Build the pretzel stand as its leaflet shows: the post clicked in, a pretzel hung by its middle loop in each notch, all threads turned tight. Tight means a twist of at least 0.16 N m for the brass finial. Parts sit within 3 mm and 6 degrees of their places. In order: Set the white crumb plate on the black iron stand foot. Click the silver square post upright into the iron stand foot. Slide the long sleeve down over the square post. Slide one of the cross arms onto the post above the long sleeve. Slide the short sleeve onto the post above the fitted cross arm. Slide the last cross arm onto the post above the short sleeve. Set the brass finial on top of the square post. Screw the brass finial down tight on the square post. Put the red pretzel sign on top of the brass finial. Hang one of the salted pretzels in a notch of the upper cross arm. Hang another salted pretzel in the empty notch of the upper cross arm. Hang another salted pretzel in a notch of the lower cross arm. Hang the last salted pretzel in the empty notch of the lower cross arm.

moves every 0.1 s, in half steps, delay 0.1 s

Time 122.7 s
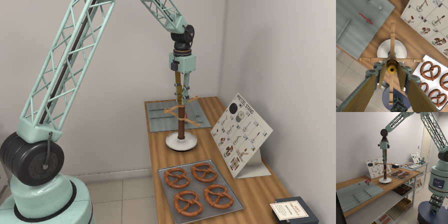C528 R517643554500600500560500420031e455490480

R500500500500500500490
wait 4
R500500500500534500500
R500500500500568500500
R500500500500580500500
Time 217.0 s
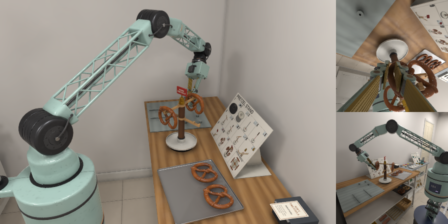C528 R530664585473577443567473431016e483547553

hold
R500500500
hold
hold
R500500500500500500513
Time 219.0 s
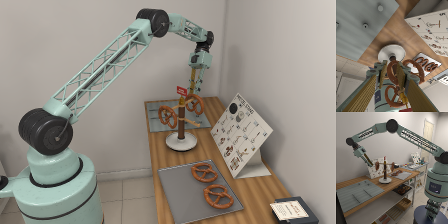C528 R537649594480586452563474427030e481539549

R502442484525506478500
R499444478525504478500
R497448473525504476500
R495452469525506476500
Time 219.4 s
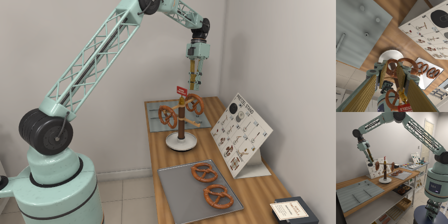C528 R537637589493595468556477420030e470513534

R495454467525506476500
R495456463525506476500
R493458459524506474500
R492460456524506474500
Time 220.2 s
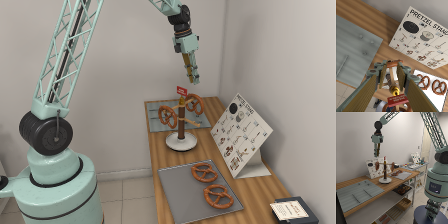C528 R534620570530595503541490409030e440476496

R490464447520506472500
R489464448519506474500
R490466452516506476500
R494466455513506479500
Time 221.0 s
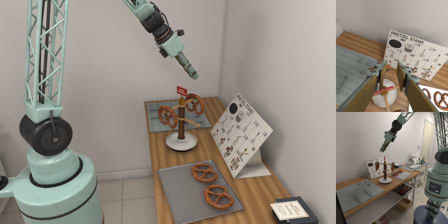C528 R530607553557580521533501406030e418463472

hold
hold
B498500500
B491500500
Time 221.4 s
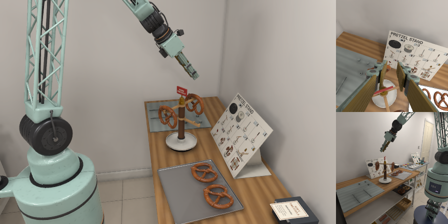C528 R530608553557580520533501405030e419464473

R501500497 B481500500
B470500500
B460500500
B453499500
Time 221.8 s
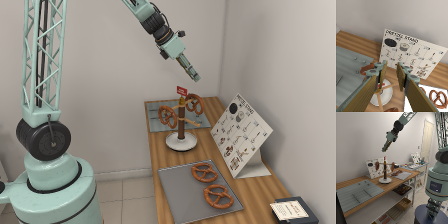C528 R532608541557580520532500405030e420464461

B447499500
B441501500
B438501500
B437499500
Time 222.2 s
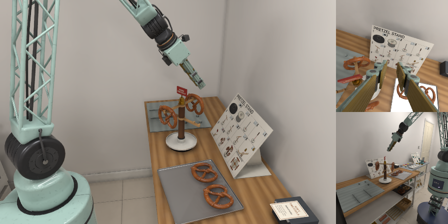C528 R535607516557580520532500405030e423464436

B438499500
B440500500
B444500500
B449500500
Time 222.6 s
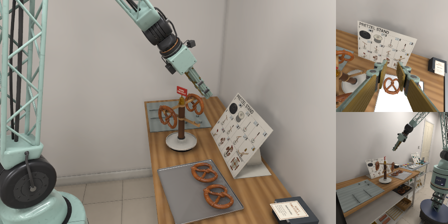C528 R539608490557580520533501405030e427464410

B456500500
B465500500
B475500499
B486500500
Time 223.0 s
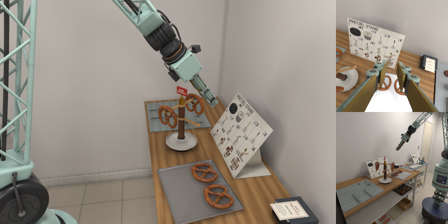C528 R540608474557580521533501406030e429464394

hold
hold
hold
hold
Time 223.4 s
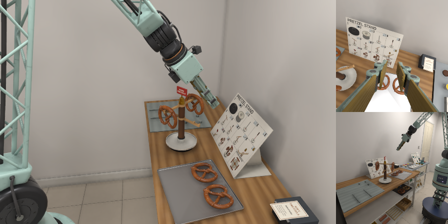C528 R541608474557580520533501405030e429464393

hold
R500536500494502501500
R500572500489502500500
R503598503486502497500
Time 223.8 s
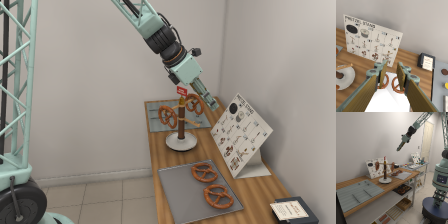C528 R541615474557581516532497405030e433466398

R501600497485502496500
R499604498486502493500
R500606500490502491500
R498604501494500492500
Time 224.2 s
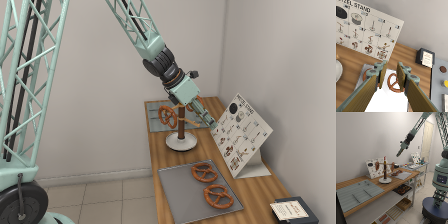C528 R541638473561579508530486406030e445474416

R500606500495498493500
R500606500500496496500
R500604500506496498500
R499604498509496501500
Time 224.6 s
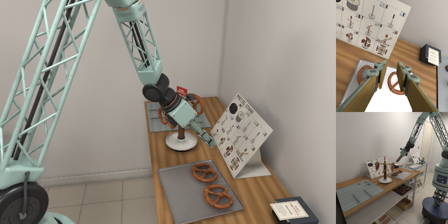C528 R541661473563577509531485406030e458486433

R499604498511498504500
R499604498514498507500
R498598501515498509500
R497586499513500510500
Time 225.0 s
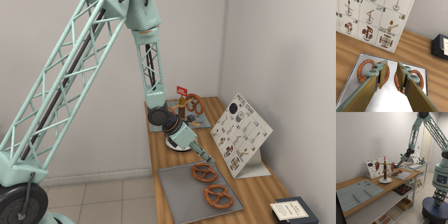C528 R541683473561578516533494406030e474501444

R499568498511500510500
R499538498
R502512499503498503500
hold
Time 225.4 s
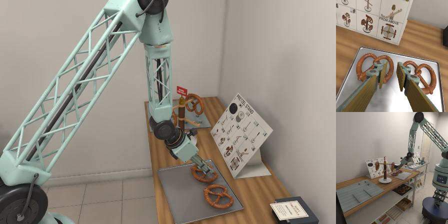C528 R540693473557579520533500405030e482508446

R502500499501500502500
hold
R502502499
R510522502
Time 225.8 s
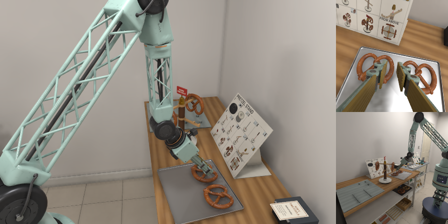C528 R541693473557580520533501405030e482508446

R518544505
R521552508
R518546505
R513538505
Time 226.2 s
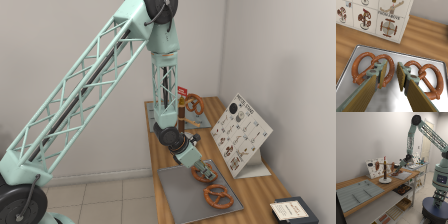C528 R545703475557580520533500405030e489518450

R512532503
R507518501
hold
hold
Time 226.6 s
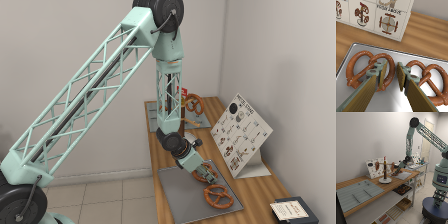C528 R546707475557580520533500406030e492522452

R500498500500500500471
R500500500
hold
hold
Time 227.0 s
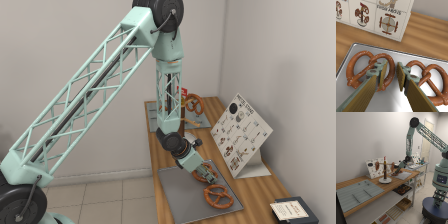C528 R546707475557580520533500406021e492522452

hold
hold
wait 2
R500484500
R500466500
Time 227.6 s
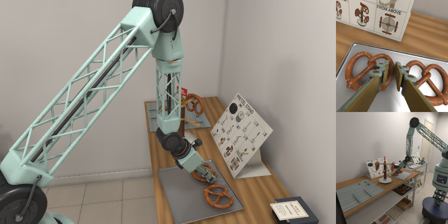C528 R546707475557580520533500405019e491521452

R500450500499502503500
R502446499498504505500
R499454498495510513500
R500462500493516518500
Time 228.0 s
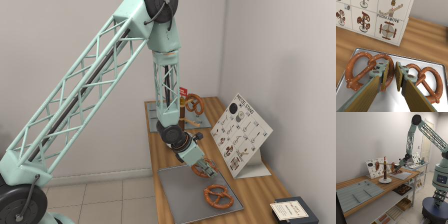C528 R546697475555581518531500405019e485510445

R498474505493516520500
R496480506496514517500
R500484504497512514500
R499486503497510512500
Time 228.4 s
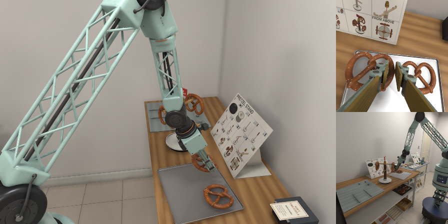C528 R546691475546589509520500402019e480504442

R497488503498508512500
R500490504499506509500
R500492504499506509500
R500492504499506509500
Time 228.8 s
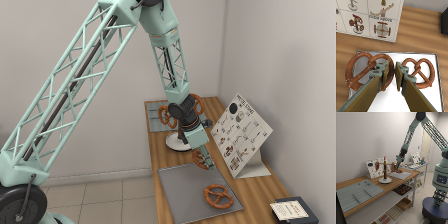C528 R546689476539592505514499401019e479502440

R497492503499506509500
R500490504499506509500
R500492504499506509500
R500492504498508510500
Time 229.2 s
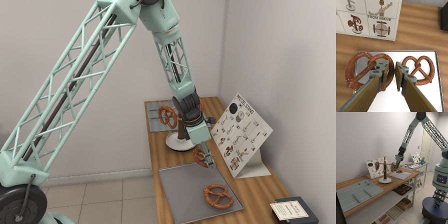C528 R545687477533594502509499400019e479502439

R498492505498508512500
R495492509499510513500
R496490511500510515500
R497490512501512517500
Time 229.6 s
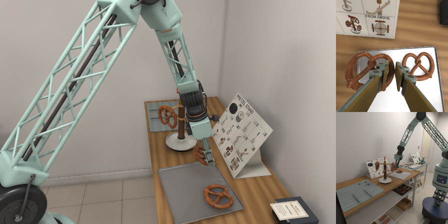C528 R545685479525597499502499400019e480502438

R496488515501516523500
R493488520503520527500
R492488523505522531500
R491488524505522533500
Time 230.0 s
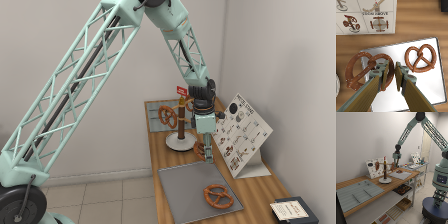C528 R544682483508600497490498401019e484504438

R493490525507522532500
R494492527507522532500
R493494525509522531500
R493496525511522530500
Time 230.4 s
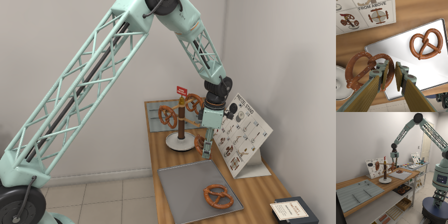C528 R542680488486599501474497403019e492511437

R493496525513524529500
R493496525513524529500
R493498525515522530500
R493498525515522530500
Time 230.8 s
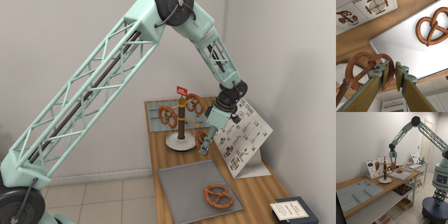C528 R540679495467594512459497409019e501517435

R494500527516524528500
R494498527516524528500
R491498525518524527500
R492500527520524526500
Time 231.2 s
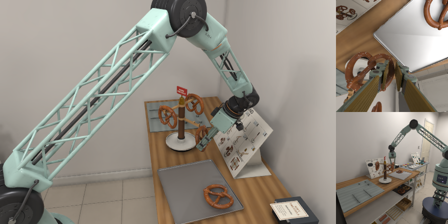C528 R539678501453584528446497416019e509524433

R490498528520524526500
R493498529522524525500
R491494530522524525500
R491494530521522524500
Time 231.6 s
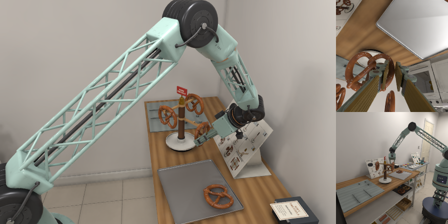C528 R537677508446569547433497426019e516530430

R495496519514516513500
hold
hold
hold
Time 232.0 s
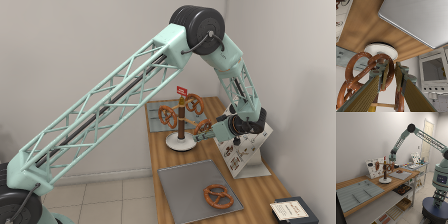C528 R536676512445560558426498433019e519532428

hold
hold
R490500507501502502500
R483502516501504502500
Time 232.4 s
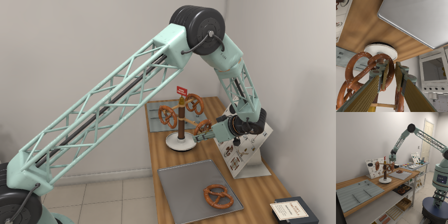C528 R536676512445560558426497433019e518532429

R475502524
R474500526
R473500529
R474500526
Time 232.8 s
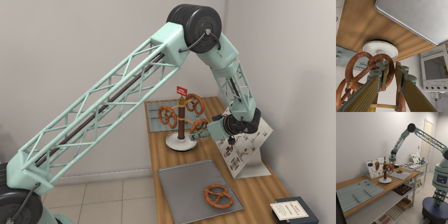C528 R531677517446560558425497434019e515531432

R482502519
R492506508
R499510503
R498512501
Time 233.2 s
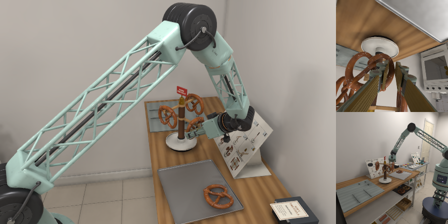C528 R527678520446560558425497434019e514532435

R500510500
R500510500
hold
R500502500
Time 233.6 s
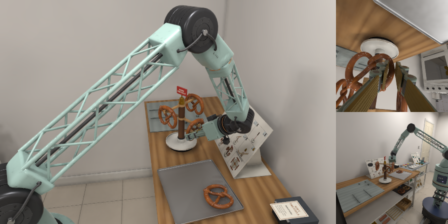C528 R527680521445560559425497434019e515533435

hold
hold
R500500500500500500510
hold
hold
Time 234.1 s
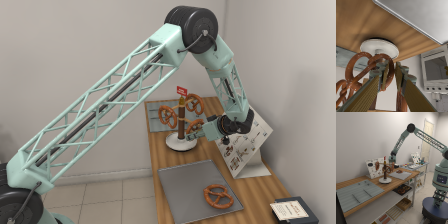C528 R527680520446560559425497434021e515533435

hold
hold
hold
R512494488
R525486476
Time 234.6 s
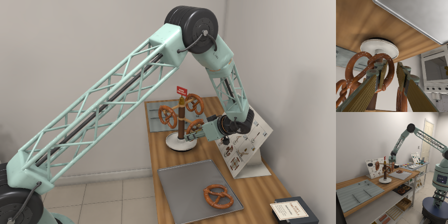C528 R528680520446560559425497434029e516533434

R534478463
R536476456497498499500
R530478454491492493500
R521482454482482484500
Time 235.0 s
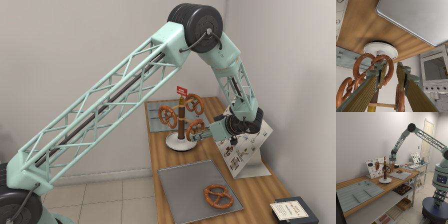C528 R535675511446563556426497432029e517530428

R508488457478478479500
R494494457477476477500
R486498458478476475500
R481500460477476473500
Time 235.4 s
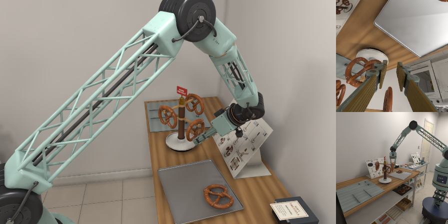C528 R535673501450578538437498422029e509521428

R481504465477476473500
R479508466479474472500
R479508467480474469500
R479510467480476469500
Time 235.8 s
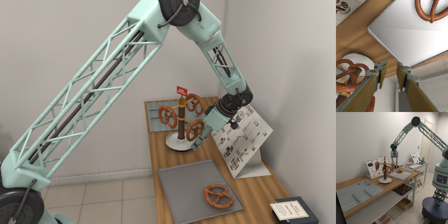C528 R531675493462590520451499413029e498511431

R481510467482476469500
R486512467485476470500
R486514467485476470500
R491516469486476467500
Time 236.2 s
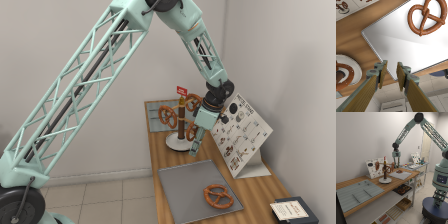C528 R528678486480598506466499406029e487504434

R493518468488476466500
R497516468490478467500
R503518471491478469500
R505518472493478468500
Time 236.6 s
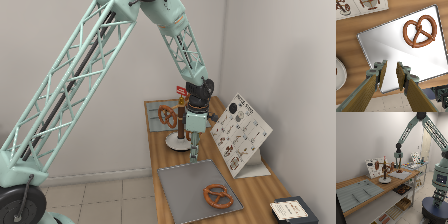C528 R528682479502600499482499402029e478499436

R508514477494482472500
R507512482496484476500
R509512485496486480500
R508510488497490484500
